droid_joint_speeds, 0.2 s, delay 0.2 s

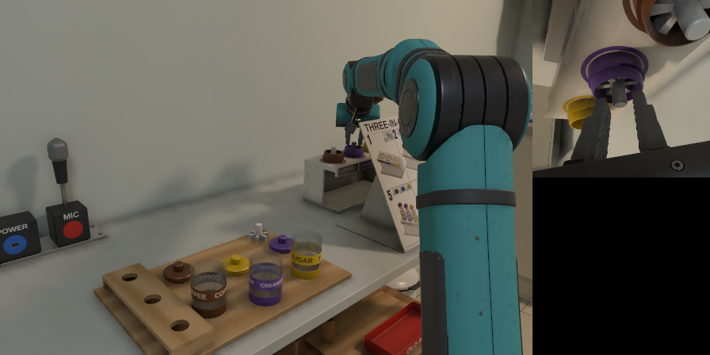R joints 57 20 76 -6 50 11, 545 -789 992, 24 -53 -82, 91 42 0, 23. Camera 114 316 1249, 52 -79 -31, -83 -56 2

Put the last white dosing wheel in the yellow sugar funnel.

[-0.16, -0.23, 0.20, 0.03, 0.03, -0.06, 0.68]
